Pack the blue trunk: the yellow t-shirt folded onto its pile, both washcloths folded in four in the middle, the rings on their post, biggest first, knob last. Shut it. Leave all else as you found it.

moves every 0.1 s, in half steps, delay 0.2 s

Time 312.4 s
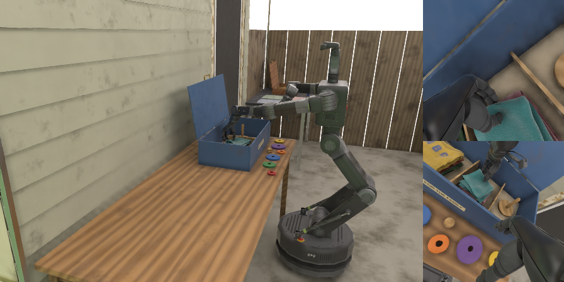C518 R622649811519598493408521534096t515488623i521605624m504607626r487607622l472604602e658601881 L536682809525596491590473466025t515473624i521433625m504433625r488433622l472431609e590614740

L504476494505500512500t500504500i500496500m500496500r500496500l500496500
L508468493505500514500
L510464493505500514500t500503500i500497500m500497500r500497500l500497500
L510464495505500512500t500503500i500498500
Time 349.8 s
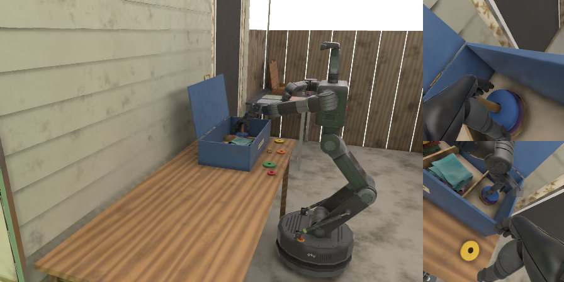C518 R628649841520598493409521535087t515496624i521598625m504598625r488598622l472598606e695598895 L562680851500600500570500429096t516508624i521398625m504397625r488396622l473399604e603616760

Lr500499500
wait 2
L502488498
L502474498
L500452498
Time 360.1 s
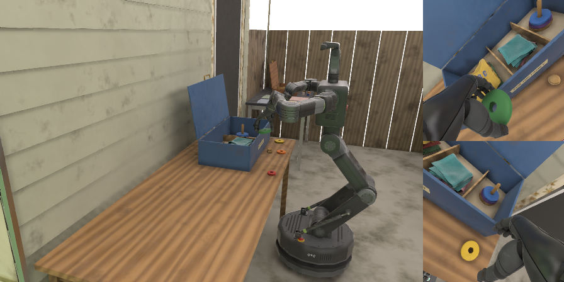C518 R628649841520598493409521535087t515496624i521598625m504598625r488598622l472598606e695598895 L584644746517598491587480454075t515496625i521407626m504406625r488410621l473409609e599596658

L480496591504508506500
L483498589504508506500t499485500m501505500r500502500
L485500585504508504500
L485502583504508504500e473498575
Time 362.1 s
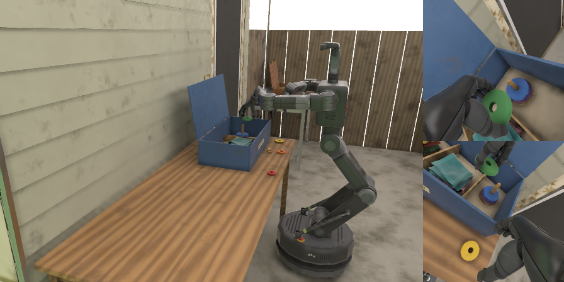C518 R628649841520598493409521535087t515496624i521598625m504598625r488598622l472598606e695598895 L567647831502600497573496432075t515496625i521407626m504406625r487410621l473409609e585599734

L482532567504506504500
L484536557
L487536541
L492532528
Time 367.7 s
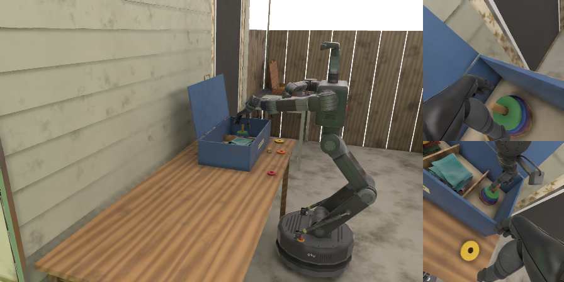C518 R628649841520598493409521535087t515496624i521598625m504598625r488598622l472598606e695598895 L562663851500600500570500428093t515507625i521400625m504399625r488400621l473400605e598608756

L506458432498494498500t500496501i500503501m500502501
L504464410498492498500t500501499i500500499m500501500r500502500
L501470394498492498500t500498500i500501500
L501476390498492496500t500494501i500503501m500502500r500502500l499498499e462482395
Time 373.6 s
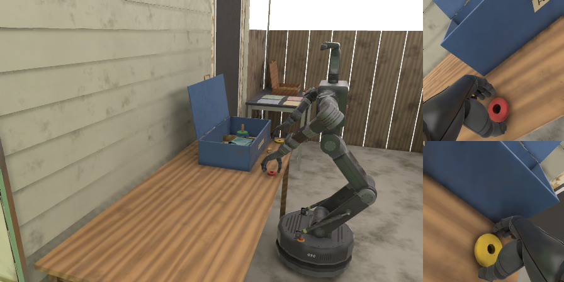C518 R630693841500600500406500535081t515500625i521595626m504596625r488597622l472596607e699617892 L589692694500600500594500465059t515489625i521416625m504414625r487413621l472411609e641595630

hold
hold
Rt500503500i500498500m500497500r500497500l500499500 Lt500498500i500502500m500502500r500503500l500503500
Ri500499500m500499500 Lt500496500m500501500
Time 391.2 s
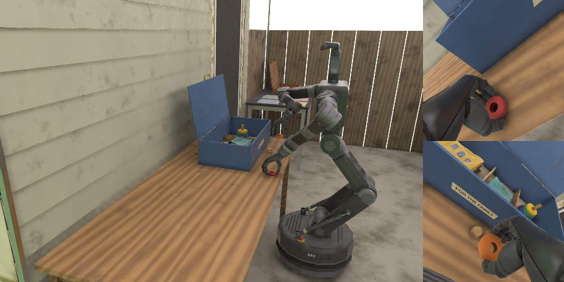C518 R617665786512599496407513535055t514515624i521584626m504585626r488580622l473581609e636609858 L589694694500600500594500465045t515483624i521424625m504422625r487429621l472426609e638596631

R468436536496500492500
R463450544
R461464550
R456476557502500502500
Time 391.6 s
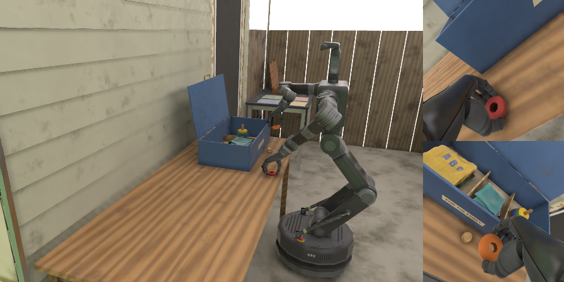C518 R611650792517598493408519535055t514515624i521584626m504585625r488580622l473581609e640599865 L589694694500600500594500465045t515483624i521424625m504422625r487429621l472426609e638595631

R452482565504500506500
R450488567504500508500t502516498i499489499
R452496567502500508500e536492534 Lt502488498m500504499
R452502565502500506500
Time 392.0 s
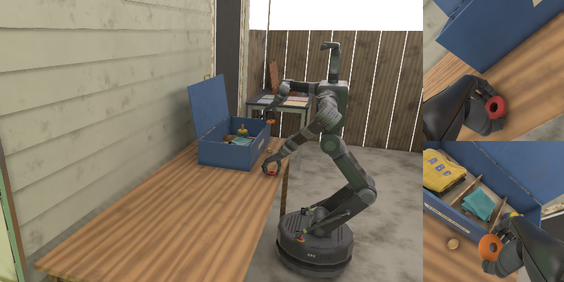C518 R603644802517598494408518535055t514515624i521584626m504585625r488580622l473581609e645595871 L589694694500600500594500465045t515483624i521424625m504422625r487429621l472426609e638595631

R450504565504500508500
R450506563504500508500
R450508563502500508500
R450510563502500508500
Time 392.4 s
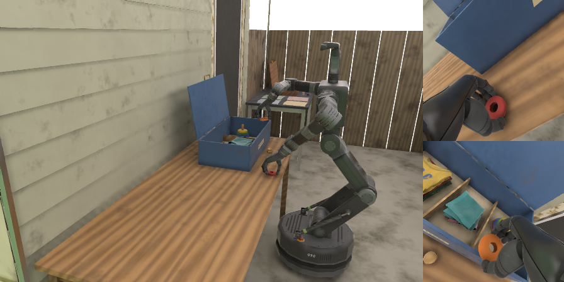C518 R593644815512599496407513535055t515515624i521584626m504585625r488580622l473581609e652595877 L589694694500600500594500465045t516483624i521423625m504422625r487429621l472426609e639596631

R450510563504500508500
R448510561504500508500e510500507
R446512561504500508500
R444514561 Lt500487498
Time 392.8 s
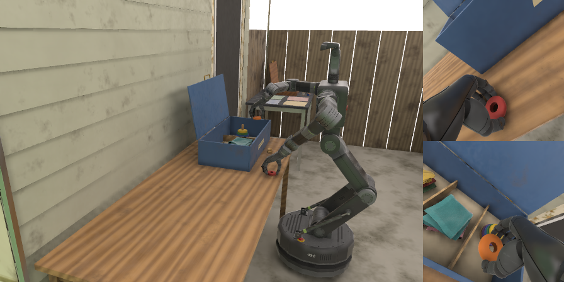C518 R583645827507600497407508535055t515515624i521584626m504585625r488580622l473581609e656596880 L589694694500600500594500465045t516483624i521423625m504422625r487429621l472426609e639596631

R444520559502500506500
R444526557502500506500
R449532551502500506500
R457536541
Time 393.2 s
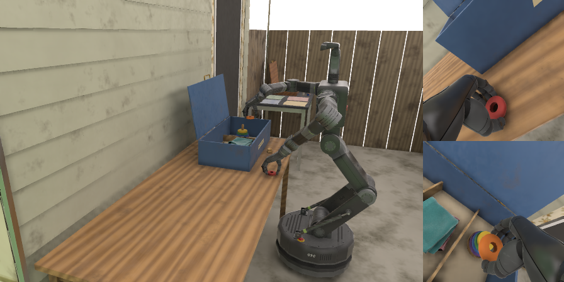C518 R572648839503600499406504535055t515515624i521584626m504585625r488580622l473581609e656597880 L589694694500600500594500465045t515482624i521423625m504422625r487429621l472426609e639596631

R468538532502502504500
R481536521e492508494
R487530513e496508496
R494518506e498504498
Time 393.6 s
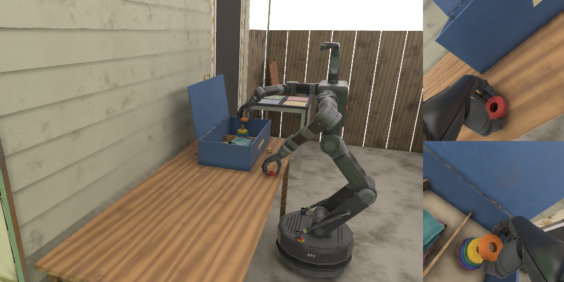C518 R563654848501600500406501535055t515515624i521584626m504585625r488580622l473581609e655601879 L589694694500600500594500465045t515482624i521423625m504422625r487429621l472426609e639596631

hold
hold
hold
R502510500
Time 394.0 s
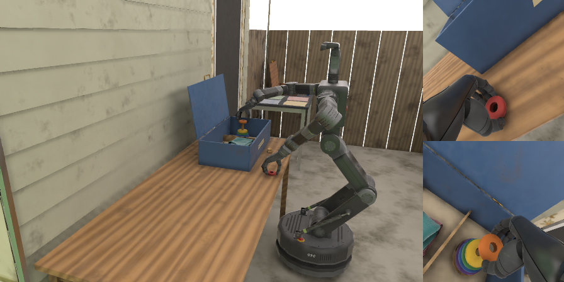C518 R561658849500600500407500536055t515515624i521584626m504585625r488580622l473581609e654602878 L589694694500600500594500465045t515482624i521423625m504422625r487429621l472426609e639596631

R502518500
R500524500
R500522500
R500522500
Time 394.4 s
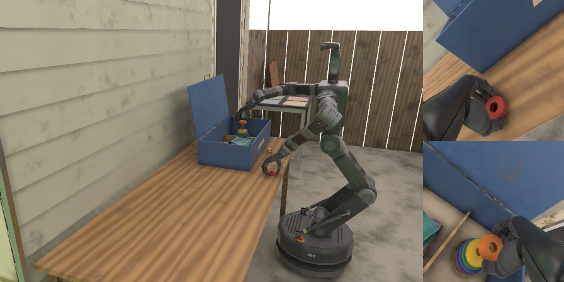C518 R562660849500600500407500536055t515515624i521584626m504585625r488580622l473581609e654603878 L589694694500600500594500465045t515482624i521423625m504422625r487429621l472426609e639596631

R502524500
R502528500
R500534500
R500538500
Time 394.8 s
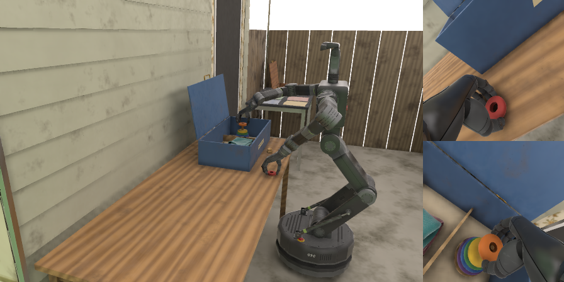C518 R561664849500600500407500536055t515515624i521584626m504585625r488580622l473581609e654605878 L589694694500600500594500465045t515482624i521423625m504422625r487429621l472426609e639596631

R500538500
R502524502
R502512500
hold
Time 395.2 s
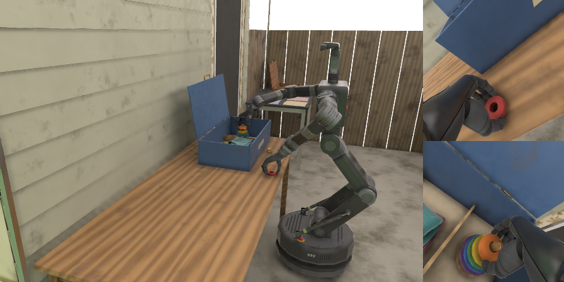C518 R561670849500600500407500536055t515515624i521584626m504585625r488580622l473581609e654609877 L589694694500600500594500465045t515482624i521423625m504422625r487429621l472426609e639596631

R500502500i499491499m500495499
hold
Rt501508499i500495500m500498500
Rt500499500i500499500m501500500
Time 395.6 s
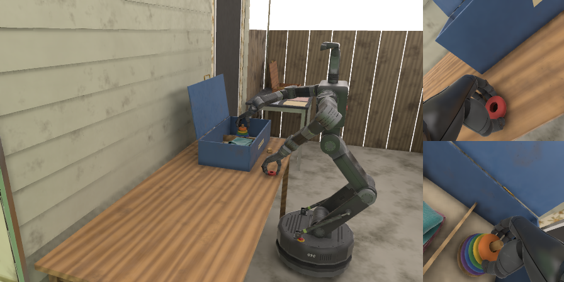C518 R562672849500600500407500536055t515515624i521584626m504585625r488580622l473581609e654609877 L589694694500600500594500465045t515482624i521423625m504422625r487429621l472426609e639596631

Ri500501500m500501500r500501500l500501500
Rt500498500i500501500m500501500r500502500l500502500
Rt500498500i500502500m500502500r500503500l500503500
Rt500498500i500503500m500503500r500504500l500504500
Rt500498500
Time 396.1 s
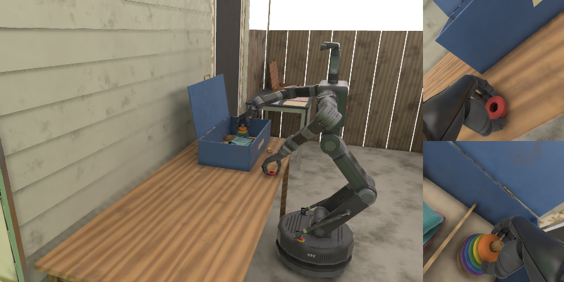C518 R561672849500600500407500536059t515513624i521586625m504586625r488580622l473582609e654609877 L589694694500600500594500465045t515482624i521423625m504422625r487429621l472426609e639596631

Rt500496500i500501500m500501500r500504500
Rt500493500i500502500m500502500r500506500l500505499
Ri500501500m500501500
hold
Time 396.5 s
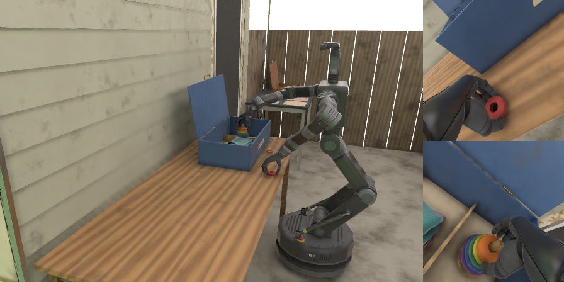C518 R561672849500600500407500536064t515510624i521588625m504589625r488584622l473586609e654609877 L589694694500600500594500465045t515482624i521423625m504422625r487429621l472426609e639596631

Rl500501500
R502494502
R502484500
R500468500500498500500l500501500
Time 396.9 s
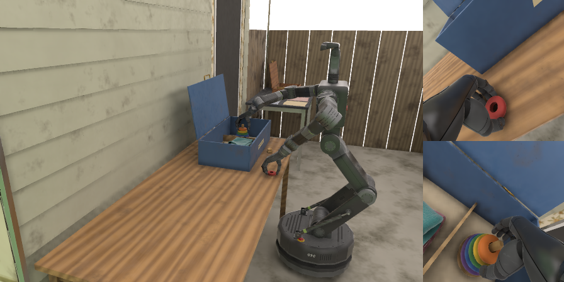C518 R561672849500600500407500536070t515504625i521589625m504590625r488589622l472591608e654609877 L589694694500600500594500465045t515482624i521423625m504422625r487429621l472426609e639596631

R500452500l500500501e502470506
R502438498500494500500l500501500
R508428493500488500500
R515434485500478500500t500502500i500499500m500499500r500499500l500499500
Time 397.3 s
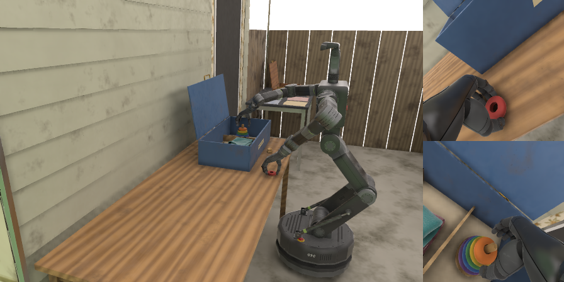C518 R561664849500600500406500535071t515504624i521589625m504590625r488589622l472591608e654606878 L589694694500600500594500465045t515482624i521423625m504422625r487429621l472426609e639596631

R521444477500470500500t500507500i500496500m500498500
R528458470498466500500t500501500i500499500m500499500r500498500l500498501
R534466462498464500500t500506500i500496500m500498500r500499500
R539470456500464500500t500499500i500499500m500498500r500498500l500499501
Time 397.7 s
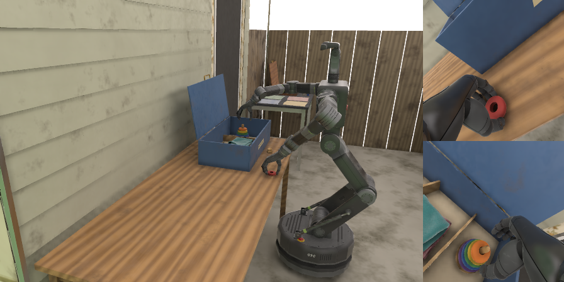C518 R565652845500600500402500520066t515507625i521587625m504588625r488589622l473590609e657600880 L589694694500600500594500465045t515482624i521423625m504422625r487429621l472426609e638595631

R541478452500464498500t500503500i500498500m500499500e519486513
R541482450500462498500t500499500m500498500r500498500l500498500e515484511
R541488450500464500500
R539490448500464502500t500501500i500499500m500499500l500499500
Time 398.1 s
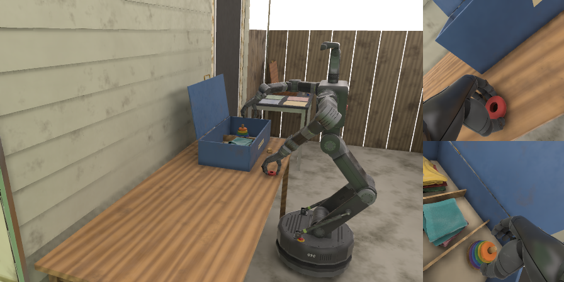C518 R572646837500600500400500495062t515509625i521585625m504587625r488587622l473588610e661598883 L589694694500600500594500465045t515482624i521423625m504422625r487429621l472426609e638595631

R539492446500464502500t500506500i500497500m500499500r500499500
R540492442502464502500t500501500i500499500r500498500l499502499
R542494438502464502500t500506500i500496500m500497500
R542494436502464502500t500499500i500499500m500499500l499503498
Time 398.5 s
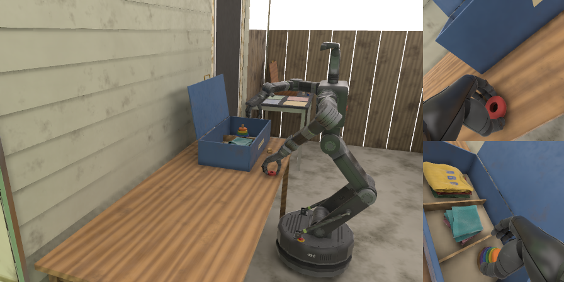C518 R579644826498600501404499471058t515512625i521583625m504586625r488586622l474583611e663596885 L589694694500600500594500465045t515482624i521423625m504422625r487429621l472426609e639596631

R542496436502464502500t500499500i500501500m500498500l499503498
R542498438502464502500i500501500r500499500l499502499e490494493
R542500438500464502500l499502498
R542500440502464502500i500499500m500499500r500498500l499503499
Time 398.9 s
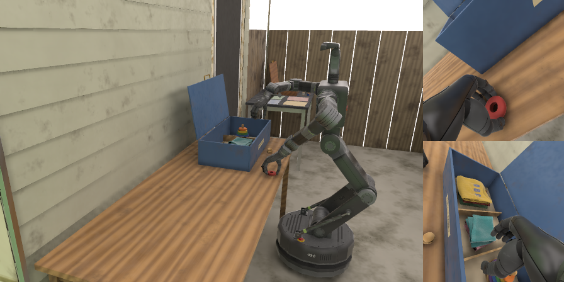C518 R588643814496600502414498448057t515512625i521583625m504584625r488584622l473583611e663596884 L589694694500600500594500465045t515482624i521423625m504422625r487429621l472426609e639596631

R544504443502464502500m500499500r500499500l499502498
R546506443504464502500t500502500i500499500r500499500l500502499
R550510441504464502500t500507500i500497500m500498500l500499499
R550512441504464504500t500502500i500499500m500499500r500499500l500499500
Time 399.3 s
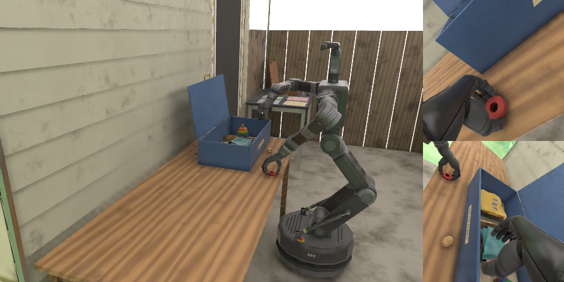C518 R596643802494600503429497429056t515511625i521582625m504583625r488583622l472584610e660596883 L589694694500600500594500465045t515482624i521423625m504422625r487429621l472426609e638595631

R547516445504464504500t500499500m500499500
R535520456504464504500e479504485
R524524463506464502500t500498500e477504485
R508536472506470502500e475510480
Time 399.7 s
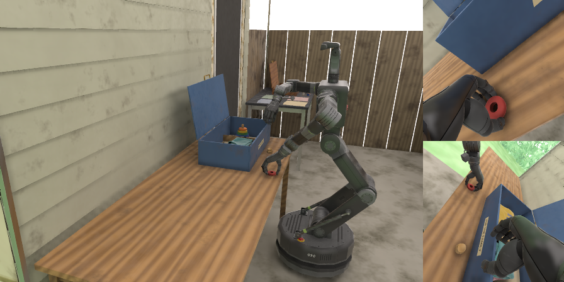C518 R605645791490599504449498414053t515514625i521581625m504581625r488582622l472584609e656597880 L589694694500600500594500465045t515482624i521423625m504422625r487429621l472426609e638595631

R499556478504474502500e479526481
R493578486504476504500e483538481
R493592490504478504500
R492598494504482502500
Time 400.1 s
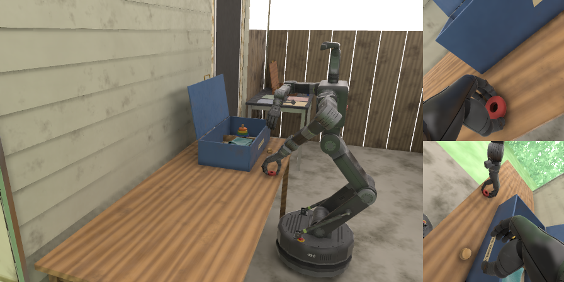C518 R606653785488599505467501405054t515513625i521581625m504581625r488582622l472584609e652600877 L589694694500600500594500465045t515482624i521423625m504422625r487429621l472426609e638595631

R494594498502488502500
R494586502
R494574504
R494562504
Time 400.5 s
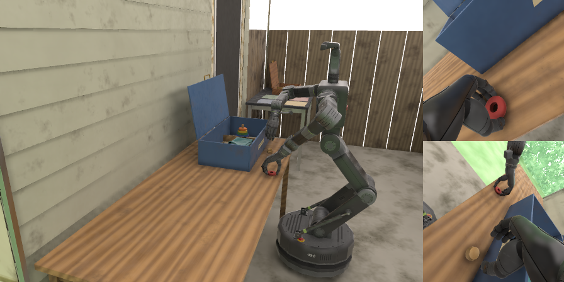C518 R604671784485599506478503402054t515513625i521581625m504581625r488582622l472584609e650609873 L589694694500600500594500465045t515482624i521423625m504422625r487429621l472426609e638595631

R496546504
R498530502
hold
hold
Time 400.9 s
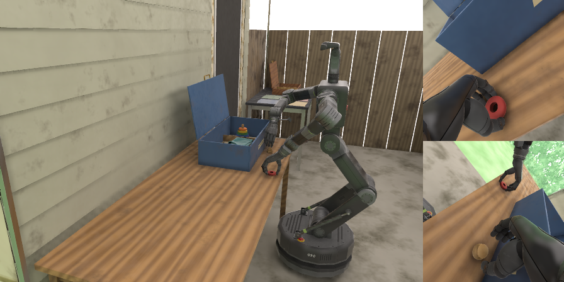C518 R603682784485599506478502402054t515513625i521581625m504581625r488582622l472584609e650616872 L589694694500600500594500465045t515482624i521423625m504422625r487429621l472426609e638595631

hold
R500508502t500501500r500499500l500499500 L500488502
R498516502t500500499 L500474502498500498500
R498526500t500505500i500497500m500498500e496506494 L498456504
R498532500t500501500i500498500r500498500l500499500 L496442506498500496500
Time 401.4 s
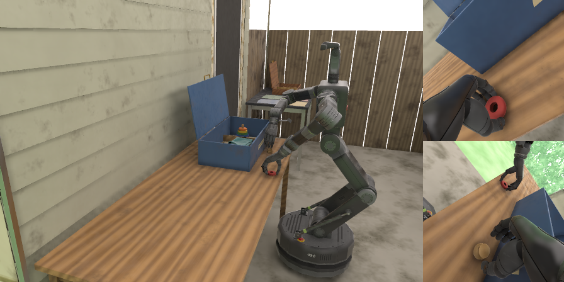C518 R603683784485599506478502402054t515513625i521581625m504581625r488582622l472583609e651617871 L589693694500600500594500465045t515482624i521423625m504422625r487429621l472426609e639595631

R498538500t500504500i500498500 L491428509498500494500t502487498
R498538502t500499500m500499500l500499500 L487418513496502492500
R498532502 L483414519497502490500
R498522502t500501500i500497500m500497500r500497500l500498500 L478416525497502490500
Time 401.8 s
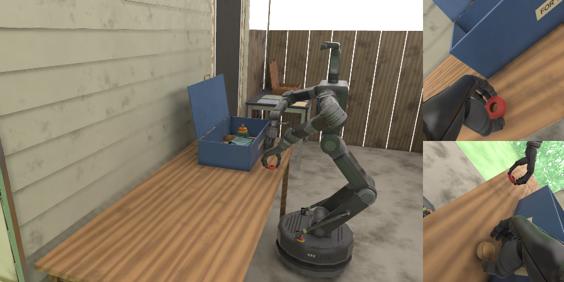C518 R603689784485599506478502402049t515515624i521579625m504580625r488580622l472582609e650619870 L588683695503600499594497465045t515482624i521423625m504422625r487429621l472427609e645593629

Rt500503500i500498500m500499500l500497500 L476418533497502490500
Rt500509499i500496499m500498499r500495500l500495500 L474420538495504490500
R500502502t500504500i500496500m500496500 L473422544495506490500
Rt500503500i500497500m500498500r500495500l500495500 L473424550497506490500
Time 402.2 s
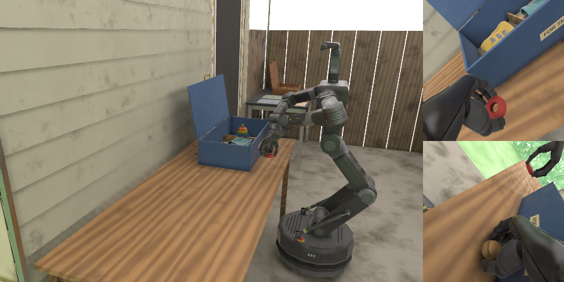C518 R602694784485599506478502402046t515516624i521577625m504578625r488578622l472580609e650622869 L585666699509600496593490464045t516483624i521423625m504422625r487429621l472427609e645591629

Rt500499500r500498500l500499500 L472436556496506492500
Rt500503500i500495500m500495500r500495500l500495500 L472448562498508494500
L476466569498508496500
Ri500495500m500495500 L477476575500508500500
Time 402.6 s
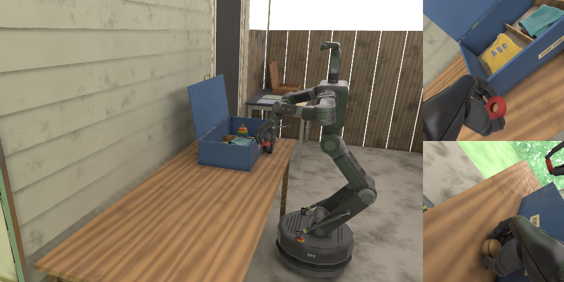C518 R602694784485599506478502402039t515521624i521574625m504575625r488573622l472575609e650622869 L580651708515599493590483461045t516482624i521423625m504422625r487429621l472427609e633593633

Ri500499500m500501500r500497500l500496500 L481482583502508502500
Rt501509498i500496499m500500499 L483482589502508504500
Rt501516496i500493498m500498498 L486486593502508504500t500487498
Rt501516496i500491498m500496499 L488490593502508504500
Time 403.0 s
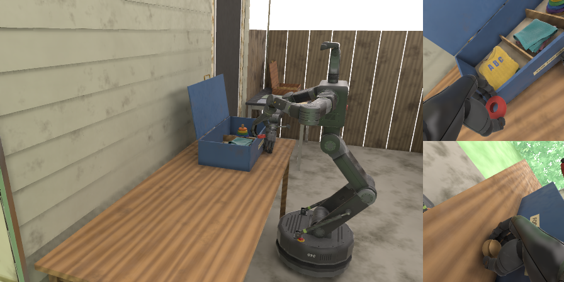C518 R602694784485599506478502402034t515522624i521570626m504571625r488569622l472571609e650622869 L575645722516598492588482456045t516482624i521423625m504422625r487429621l472427609e617595641

Rt501515497i500490498m500495499r500498500l500499500 L488494593502508504500e429500572
L488496593502508504500
Rt502514497i499489498m500494499 L490498594502508504500
L492500592504508504500
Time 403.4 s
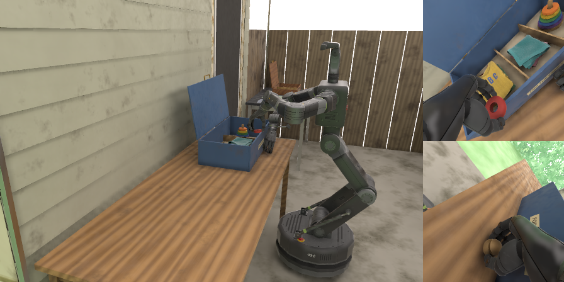C518 R602694784485599506478502402031t515525624i521571625m504571625r488567622l472568609e650622869 L572643740513599492586485451045t515482624i521423625m504422625r487429621l472427609e602596654

L492502592504506504500
L492502590504506504500
L494502590502506502500e463500578
Rt501513497i500491498m500496499 L496504590502506502500e467498580
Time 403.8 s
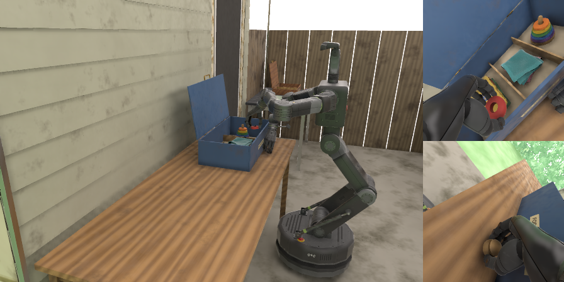C518 R602694784485599506478502402031t515525624i521570626m504571625r488565622l472568609e650622869 L570642758511599493583487446045t515482624i521423625m504422625r487429621l472427609e591597669

L496504590502506504500
Rt501512497 L498506590504506504500
L496502590504508504500
L496504590504506504500
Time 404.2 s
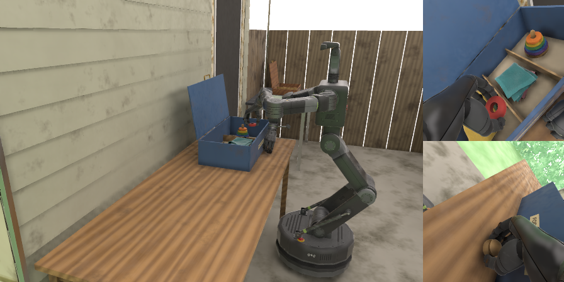C518 R602694784485599506478502402031t515525624i521570626m504571625r488565622l472568609e650622869 L569643776509599494581489443045t515482624i521423625m504422625r487429621l472427609e585597685

Ri499492498 L496506590502506504500
L496506590502506504500e493500582
L496506590504508504500e497498582
L495506588504506504500e501500578
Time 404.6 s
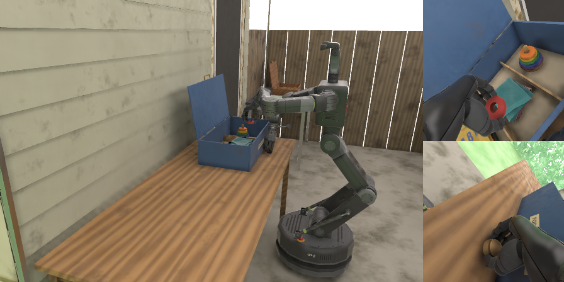C518 R602694784485599506478502402031t515525624i521570626m504571625r488565622l472568609e650622869 L568644794506600495579492439045t515482624i521423625m504422625r487429621l472427609e582599702

L495508588504506504500e505504580
Rt501513497i500491498 L493508588504506504500e509504581
L490510590504506504500
L490512592504508504500
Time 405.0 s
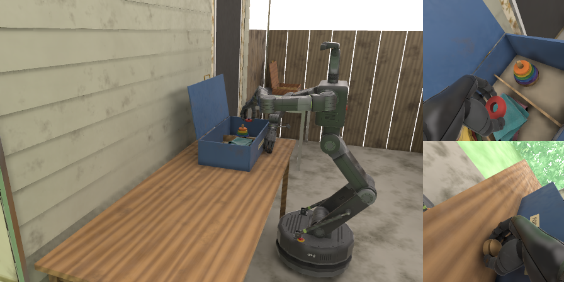C518 R602694784485599506478502402031t515525624i521570625m504571625r488565622l472568609e650622869 L567645812504600496576494435045t515482624i521423625m504422625r487429621l472427609e582599718

L490518590504508502500
L489520587504506502500
L489524583504506504500
L489526577504506504500
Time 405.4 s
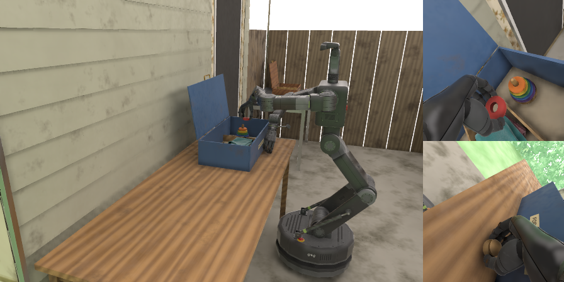C518 R602694785485599506478502402031t515525624i521570625m504571625r488565622l472568609e650622869 L565647830502600498573497431045t515482624i521423625m504422625r487429621l472427609e585600734

L490534568
L491538554502502502500
L492536538
L495528524
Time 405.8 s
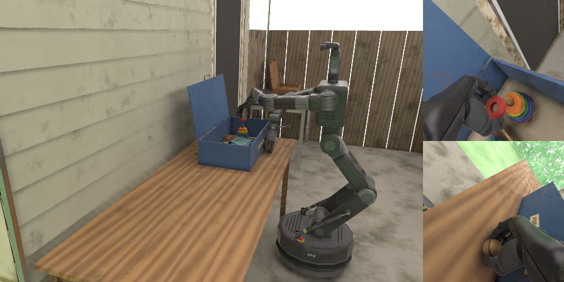C518 R602694785485599506478502402031t515525624i521570625m504571625r488565622l472568609e650622869 L563652845501600499570499429045t515482624i521423625m504422625r487429621l472427609e593603750

L497518512
hold
hold
hold
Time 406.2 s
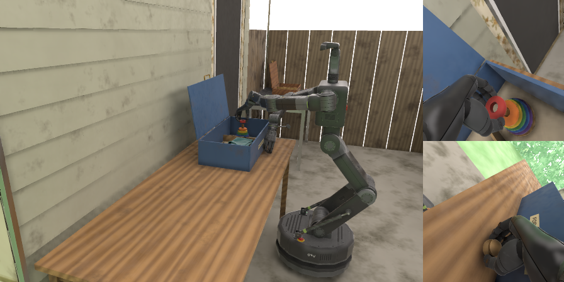C518 R602694785485599506478502402031t515525624i521570625m504571625r488565622l472568609e650622869 L562658851500600500570499428045t515482624i521423625m504422625r487429621l472427609e598606757

hold
hold
L502498498
R502502496 L502498496
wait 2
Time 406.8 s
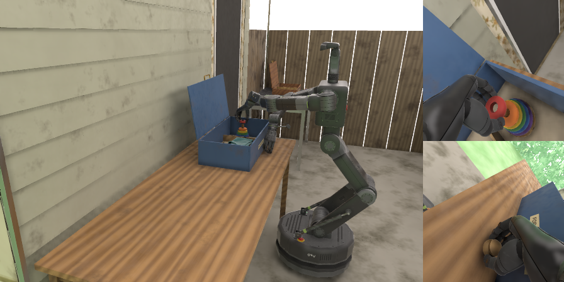C518 R602694785485599506478502402031t515525624i521570625m504571625r488565622l472568609e650622869 L562658851500600500570500428045t515482624i521423625m504422625r487429621l472427609e598606757

hold
L502508498
L502516498
L502522498
L502522498e502504502
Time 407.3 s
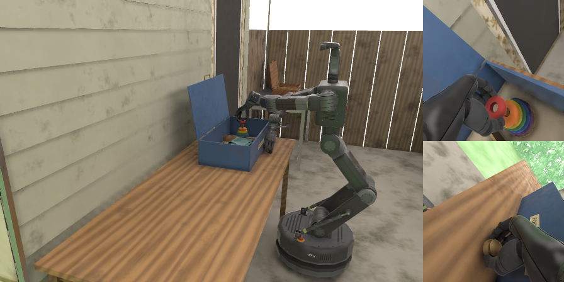C518 R602694784485599506478502402031t515525624i521570625m504571625r488565622l472568609e650622869 L562658851500600500570500428045t515482624i521423625m504422625r487429621l472427609e598606757

L502522498
L502522498
L502522498
L500522498
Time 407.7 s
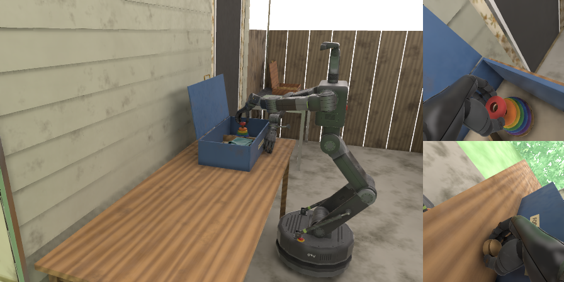C518 R602694784485599506478502402031t515525624i521570625m504571625r488565622l472568609e650622869 L562662851500600500570500429045t515482624i521423625m504422625r487429621l472427609e598608757

L500522498
L502520498
L502514500
hold
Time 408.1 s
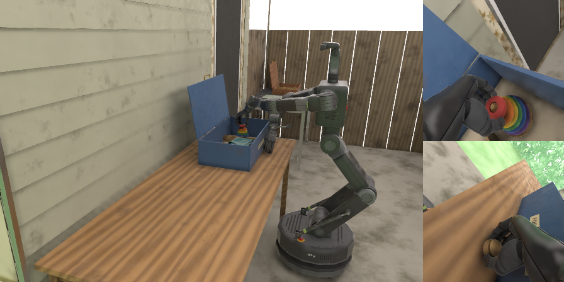C518 R602694784485599506478502402031t515525624i521570625m504571625r488565622l472568609e650622869 L562667851500600500570500429045t515482624i521423625m504422625r487429621l472427609e599610757

hold
hold
Lt500491499i500506499m500503500
Lt500497500i500502500m500501500
Lt500501500i500499500m500499500r500499500l500499500
